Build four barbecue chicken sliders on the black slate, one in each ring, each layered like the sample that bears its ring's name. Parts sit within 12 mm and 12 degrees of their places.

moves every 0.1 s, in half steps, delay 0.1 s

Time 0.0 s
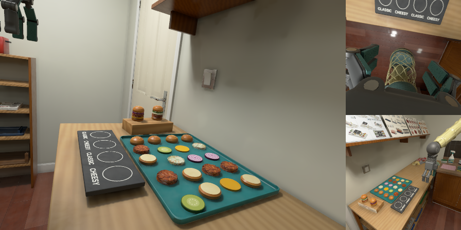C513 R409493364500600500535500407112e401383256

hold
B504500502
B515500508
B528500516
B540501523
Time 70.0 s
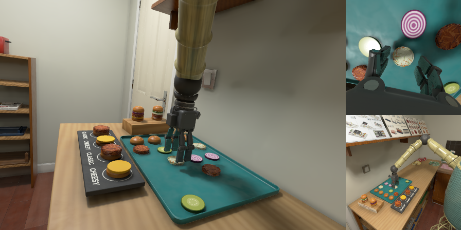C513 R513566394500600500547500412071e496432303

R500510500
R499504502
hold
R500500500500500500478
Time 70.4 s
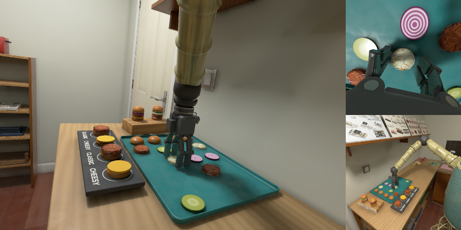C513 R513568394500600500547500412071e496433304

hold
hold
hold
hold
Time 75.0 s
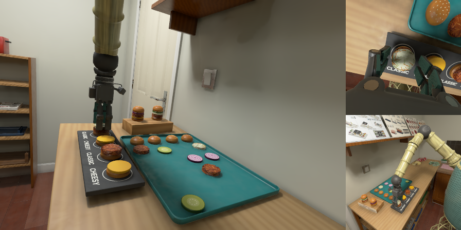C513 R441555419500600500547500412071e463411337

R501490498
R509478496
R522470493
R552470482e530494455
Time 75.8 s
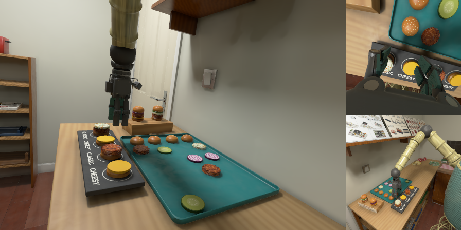C513 R463547412500600500548500412071e474411321

R600500466e543518446
R600502466e540520448
R600506466e539524450
R600504466e537524454
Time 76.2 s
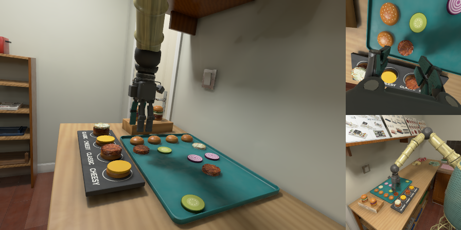C513 R482548405499600500548500412071e481414312

R600508466e536524456
R600510466e534528459
R600512466e532530460
R599512465e531532462
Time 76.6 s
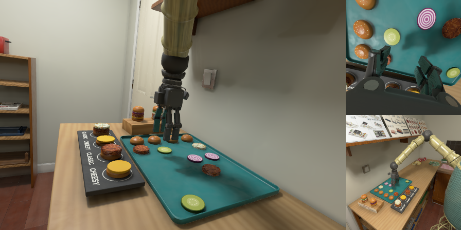C513 R504550397500600500548500412071e489420301

R598514467
R599516468
R598520467
R590522469e528540476
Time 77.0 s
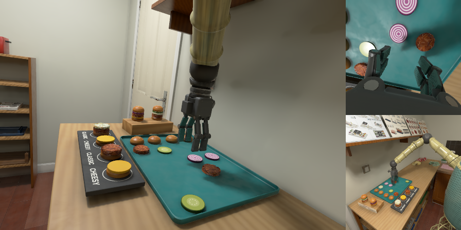C513 R526553390500600500548500412071e496428294

R577522472
R555522481
R532518489
R514512498
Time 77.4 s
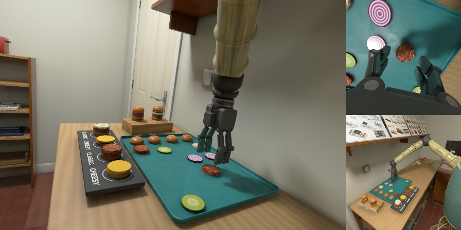C513 R541558385499600500548500412071e501436290

R503506499
hold
hold
R499500502
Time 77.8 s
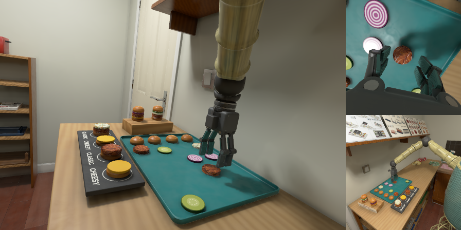C513 R542559384500600500548500412071e502437290

hold
hold
hold
R498506499
R496516500
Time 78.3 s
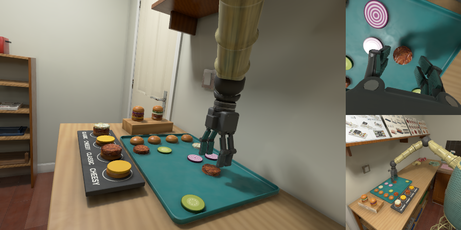C513 R542559384500600500548500412071e502437290

R497530501
R499538502e510524507
R499532502
R500520500
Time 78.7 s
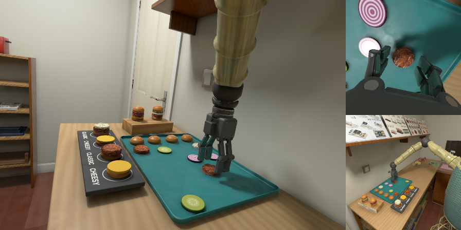C513 R541565384500600500548500412071e503440292

R498510499
R497504501
hold
R500500500500500500478
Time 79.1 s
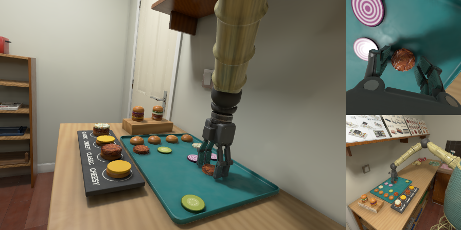C513 R541568384500600500548500412071e503442293

hold
hold
hold
hold
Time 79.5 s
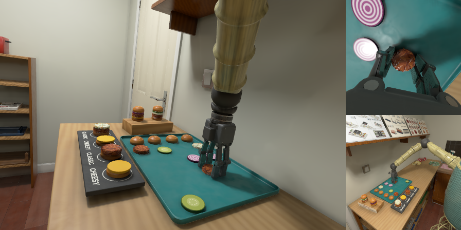C513 R541568384500600500548500412052e503442292

R500496500
R500490500
R497476501
R490462502
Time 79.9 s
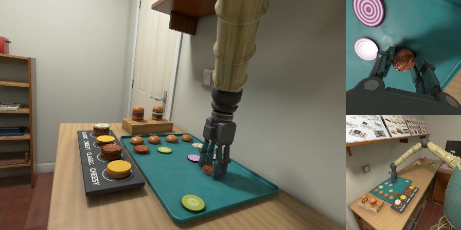C513 R542567384500600500548500412052e503441292

R459456506
R427458512e478456495
R407464516e475454501
R400470516e471452508
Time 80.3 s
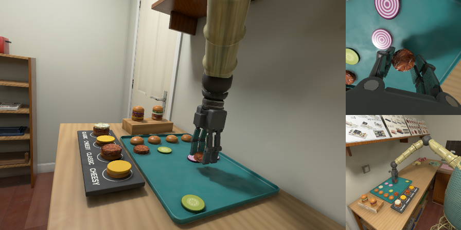C513 R531558386500600500548500412052e500434291

R398474515e470452514
R397478517e469456518
R397480517e468458519
R395480516e468460524
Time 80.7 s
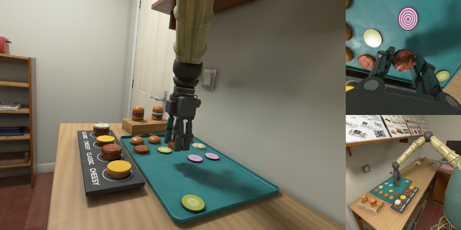C513 R506552390501600500548500412052e491421295

R395482516e467460526
R397484517e465464529
R397484517e462466530
R397486517e461466532
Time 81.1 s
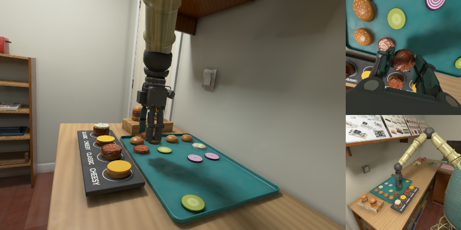C513 R486549393501600500547500412052e485414300

R395488516e459468537
R398492515e460472540
R405496515e462476539
R417500514e465482538
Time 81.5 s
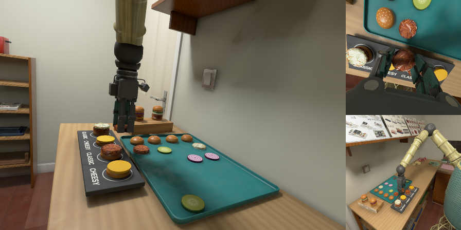C513 R461547397501600500547500412052e473405311

R441506510e476490530
R462508508e487498520
R483508503
R494506499
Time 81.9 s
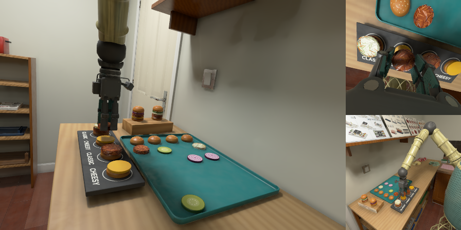C513 R452548399500600500547500412052e469404316

hold
hold
hold
R501514503
R501528503
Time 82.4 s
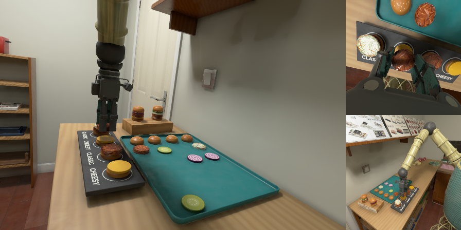C513 R452549398500600500548500412052e469404316

R502536501
R500534500e503516521
R500524500e503512515
R500510500501500498517e501506507
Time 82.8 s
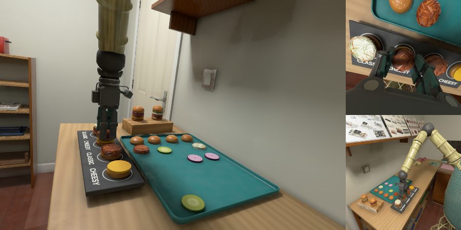C513 R452556399500600500547500412052e470408322

R500502500e499500502
R498502499500500500500e499500502
hold
R500498500
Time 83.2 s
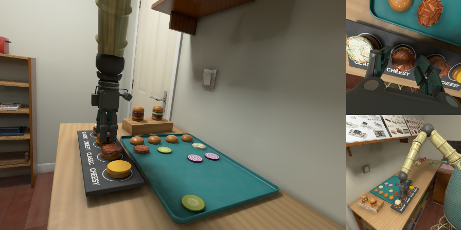C513 R452557399500600500548500412069e470408322

R500494500
R500490500
R504476502
R514462507
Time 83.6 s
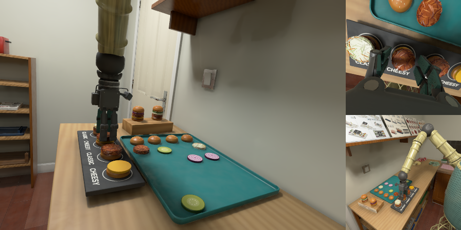C513 R452556399500600500548500412069e470406320

R544460520
R574466531e538522470
R593478538499498502500e548536477
R600488542e543540490
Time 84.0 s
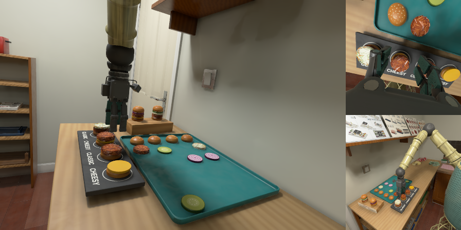C513 R464547404500600500548500412069e476410314

R599496544e536542500
R597500543501500498500e533544506
R597504543501498498500e530546511
R600508542e530550515
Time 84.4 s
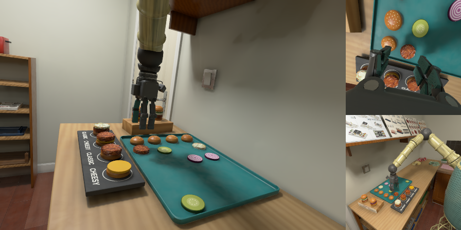C513 R483547412499600500548500412069e483417314

R599512544e529552519
R599512544e526554524
R599514544501498498500e522556527
R599516544e520560531
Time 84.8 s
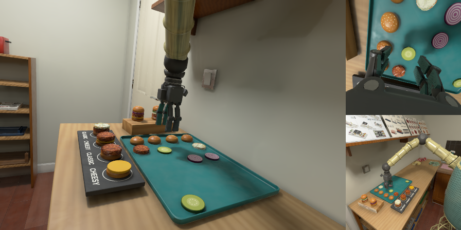C513 R507549422499600500549500413069e491433320

R597520543e518564536
R595522542e514566539
R587526540502498496500e511568539
R577526534e506562537
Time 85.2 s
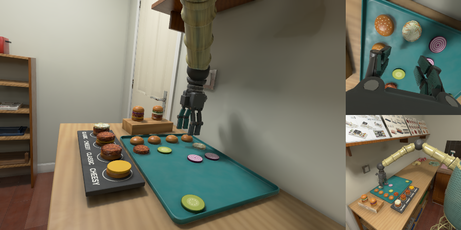C513 R529553430499600500550500413069e494448327

R554524525504500493500e503540526
R534516517505500489500
R513508509505500489500
R503504504
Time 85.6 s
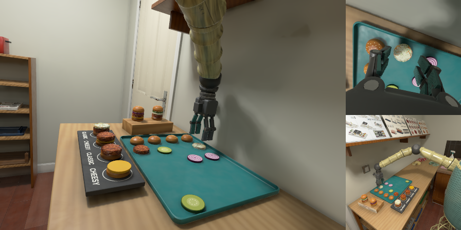C513 R539558435503600502551500414069e495453331

R499502502
hold
R499500502
hold
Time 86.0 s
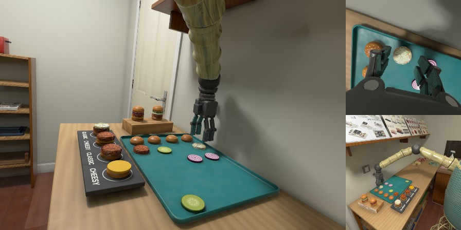C513 R539559435505600503550500414069e494453331

hold
hold
R498508499
R496518498499500502500
R496532498
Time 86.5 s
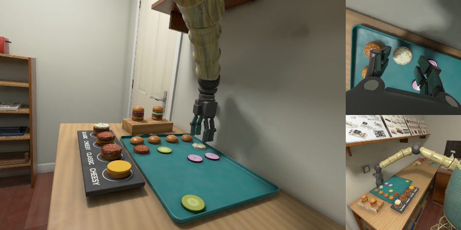C513 R539561435504600502550500414069e495454332

R500540500
R499536502
R497522501
R498510499
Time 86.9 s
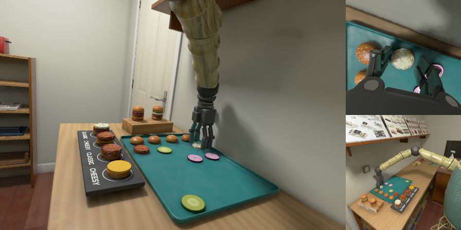C513 R539567435504600502550500414069e495457333

R498504499
hold
R500500500500500500480
hold
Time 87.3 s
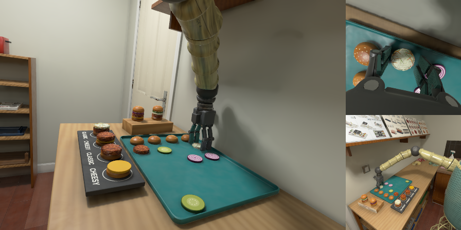C513 R539568435504600502550500414069e495458333

hold
hold
hold
R499496502
R499490502
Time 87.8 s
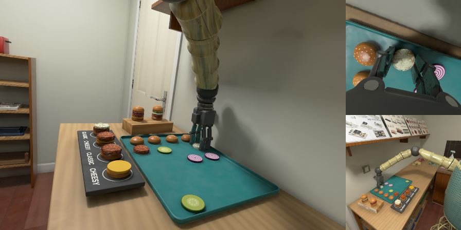C513 R539568435504600502550500414053e495458333

R500474500e502492492
R497458496
R484436487497500505500
R469422477495500509500
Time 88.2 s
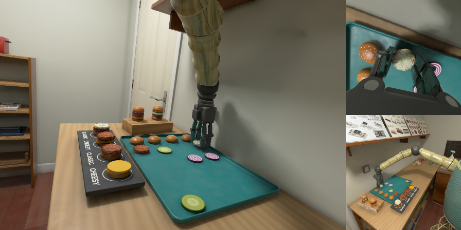C513 R539563435504600502550500414053e495455332

R451422464e496432455
R438434450e495424444
R426448442e491422439
R421462440e488428440
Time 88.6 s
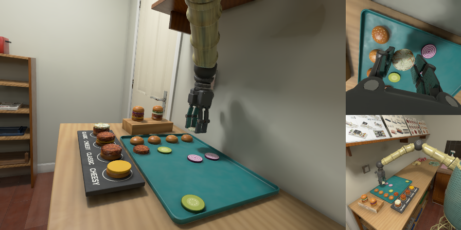C513 R527546426501600501550500414053e493436319

R417474438498502504500e486434444
R416482435e484440447
R415488432497502501500e482444448
R413492433e481450450
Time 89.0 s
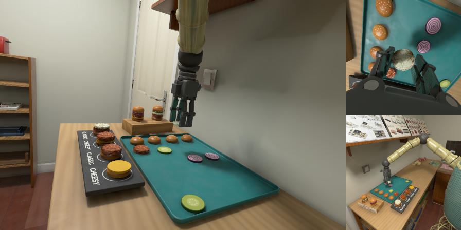C513 R512541415500600501550501413053e490425310

R413494433e481452454
R415498434e479454458
R415504434499502502500e476458463
R415508434e476462468
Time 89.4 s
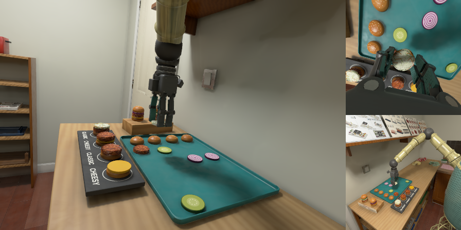C513 R491540398501600500549500413053e484412298

R415510434e476462472
R415514437e474466480
R423520440499502502500e475472487
R434522449e479478494
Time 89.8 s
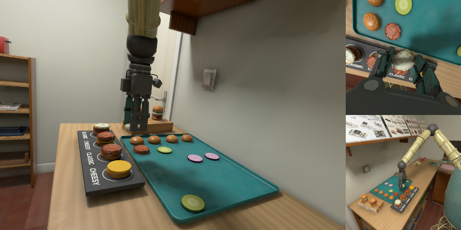C513 R475542386501600501549500413053e479406294

R453520465e486486502
R471518478e494494508
R487512491e499500506
R495506497e501502503
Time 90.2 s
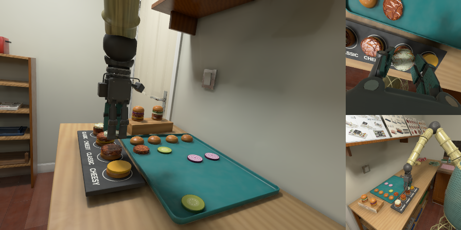C513 R465546378500600500548500412053e476402294

R498502499
hold
R500500500
hold
R500502500
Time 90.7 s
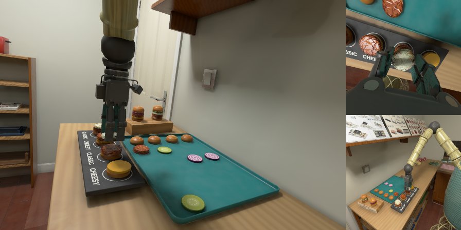C513 R464547377500600500548500412053e476402295

R502512501
R504524502
R503532504
R501532503
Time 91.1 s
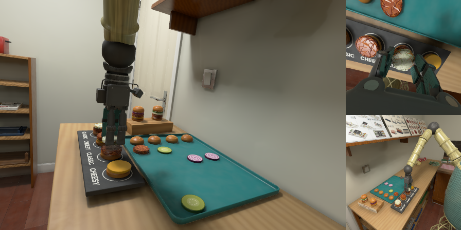C513 R464551377500600500548500412053e476403297

R500522500
R498510499500500500518e504506506
Re504506500
hold
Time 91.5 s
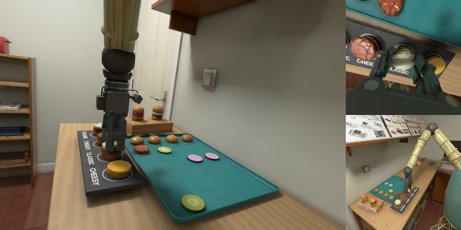C513 R464555378500600500548500412069e477405301

hold
hold
R500496500
R500490500
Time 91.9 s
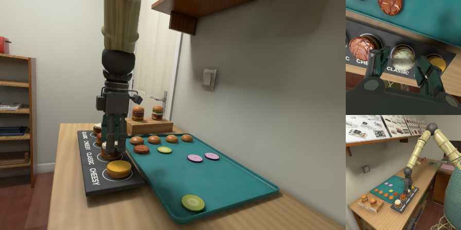C513 R464555378500600500548500412071e477405300

R503478504
R509468509
R530468529e512506486
R553474550e523522498
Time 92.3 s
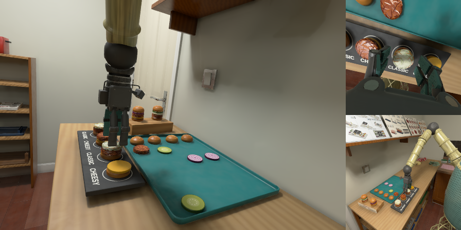C513 R467549380500600500548500412071e478404297

R568490564e528534516
R571504568e528542528
R572512570e528546537
R572516570e526548542
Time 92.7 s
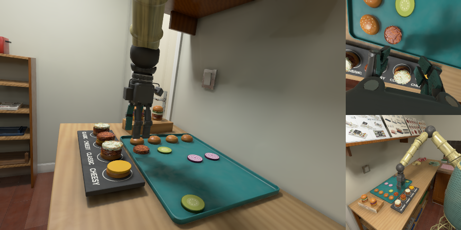C513 R483549395499600500548500412071e484413302

R571524568e525552544
R569528567e522554545
R562530559e519550543
R551528550e517546538
